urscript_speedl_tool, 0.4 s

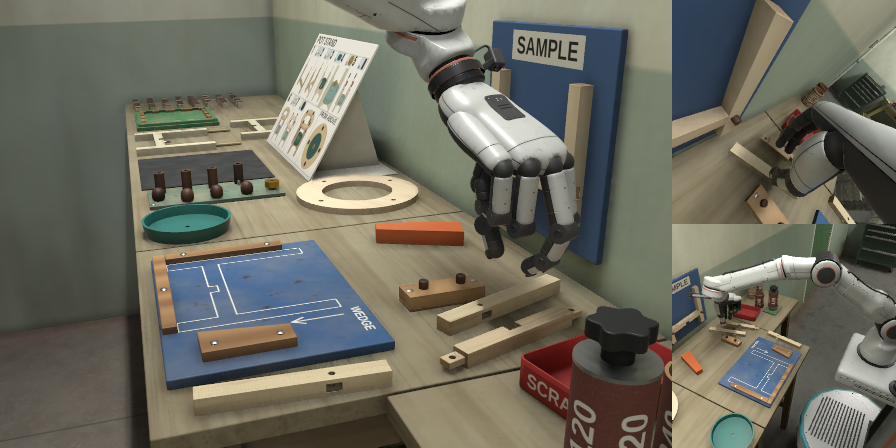R 202 289 727, 0 100 -2, 62 -1 -78, 38, tips 21 37 176, 33 97 178, 9 96 177, -14 58 94, -31 56 85. Base. Camera 362, -1 33 94, 100 2 0

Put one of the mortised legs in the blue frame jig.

speedl(in_tool([0.054, -0.029, 0.054, 0.00, 0.00, 0.15]), a=5)
rq_move(182)
set_thumb([0.000, 0.000, 0.000])
set_index([0.000, 0.000, 0.000])
set_middle([0.000, 0.000, 0.000])
set_ring([0.000, 0.000, 0.000])
set_little([0.000, 0.000, 0.000])
set_base([0.000, 0.000, 0.000])
